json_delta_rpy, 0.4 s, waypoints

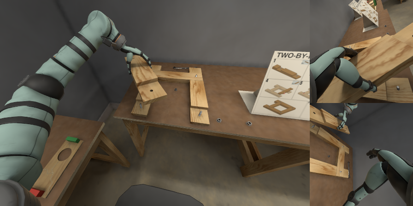R 543 -266 425, 34 -2 -94, 54 82 18, 81, tips 12 -31 89, 18 109 90, 3 110 91. L 586 183 214, -25 -16 -96, -54 84 0, 81, tips 12 2 105, 17 -95 100, 3 -94 103. Base. Camera 171 17 462, 66 16 -74, 19 -98 -3

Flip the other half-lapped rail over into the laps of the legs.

{"right": {"position": {"x": -2.3, "y": 19.5, "z": 10.4}, "rotation": {"roll": 8.8, "pitch": 0.2, "yaw": 3.9}, "thumb": {"thumb_x": 0.4, "thumb_y": 9.3, "thumb_z": 6.9}, "index": {"index_x": -0.1, "index_y": -6.1, "index_z": 4.7}, "middle": {"middle_x": 0.0, "middle_y": -4.5, "middle_z": 3.0}}, "left": {"position": {"x": -5.4, "y": -15.5, "z": 29.2}, "rotation": {"roll": -8.3, "pitch": -1.5, "yaw": -0.9}, "grip": 0.86, "thumb": {"thumb_x": 0.8, "thumb_y": -32.9, "thumb_z": -1.0}, "index": {"index_x": -0.5, "index_y": 18.1, "index_z": 4.9}, "middle": {"middle_x": 0.1, "middle_y": 17.9, "middle_z": 1.9}}, "base": {"forward": -0.1, "left": 0.1, "turn_left": 0.0}}
